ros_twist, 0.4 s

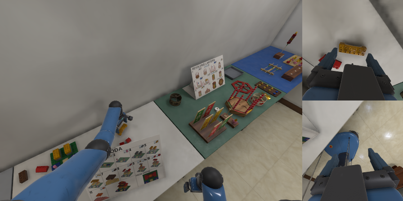R 232 -221 120, 0 0 -100, -3 -100 0, 94. L 632 219 55, 0 0 -100, 91 -42 0, 92. Base. Camera 110 1 894, 68 0 -73, 0 -100 0

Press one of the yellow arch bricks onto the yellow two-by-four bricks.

right_twist: {linear: {x: 0.000, y: 0.000, z: 0.000}, angular: {x: 0.00, y: 0.00, z: 0.00}}
right_gripper: {position: 0.094}
left_twist: {linear: {x: 0.000, y: 0.001, z: -0.009}, angular: {x: 0.00, y: 0.00, z: -0.01}}
left_gripper: {position: 0.092}
cmd_vel: {linear: {x: 0.000, y: 0.000}, angular: {z: 0.000}}
